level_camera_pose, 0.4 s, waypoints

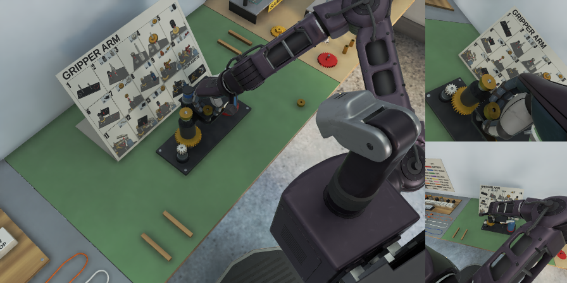R -12 846 625, 1 100 0, -90 1 44, 27, tips 12 19 104, 20 58 105, 5 59 105, -8 34 51, -18 34 46. Base. Camera 1022, 0 85 53, 100 0 0
R497711406501600500410501544027t500500500i500500500m500500500r500500500l500500500 B500500500

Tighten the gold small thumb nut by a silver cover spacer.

R497711406500600500400500493027t501500500m501500500r500500504l500500503
